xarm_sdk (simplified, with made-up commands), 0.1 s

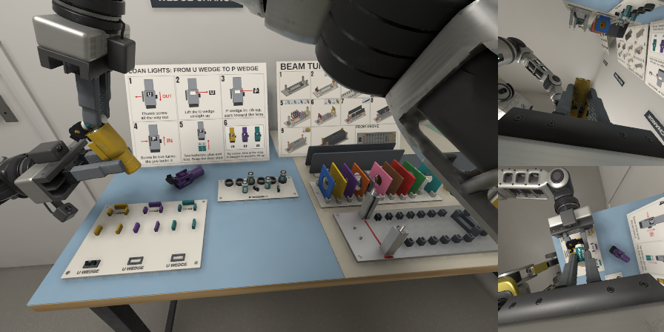R 448 182 273, 5 34 -94, 100 -6 2, 15. L 441 175 193, -1 -99 12, 100 -1 0, 28. Base. Camera 127 -9 397, 80 -9 -59, -11 -99 0
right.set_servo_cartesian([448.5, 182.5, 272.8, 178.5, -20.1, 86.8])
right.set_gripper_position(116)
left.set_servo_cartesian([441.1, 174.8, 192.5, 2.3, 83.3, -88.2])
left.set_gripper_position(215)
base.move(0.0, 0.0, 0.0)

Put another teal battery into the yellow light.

right.set_servo_cartesian([448.3, 181.5, 277.4, 178.5, -20.2, 86.8])
right.set_gripper_position(0)
left.set_servo_cartesian([441.0, 174.8, 192.8, 2.3, 83.3, -88.2])
left.set_gripper_position(0)
